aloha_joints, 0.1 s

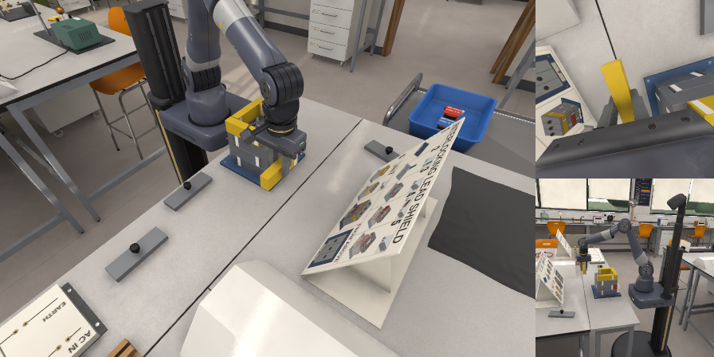R joints 21 36 75 -1 70 70, 519 -178 148, -1 -1 -100, -100 1 1, 25. Torso joints 559. Base. Camera 820 -595 644, -44 54 -72, 79 61 -3
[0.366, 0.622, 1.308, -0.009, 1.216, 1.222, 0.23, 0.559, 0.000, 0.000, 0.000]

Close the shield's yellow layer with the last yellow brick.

[0.321, 0.483, 1.392, -0.009, 1.272, 1.257, 0.00, 0.560, 0.000, 0.000, 0.000]
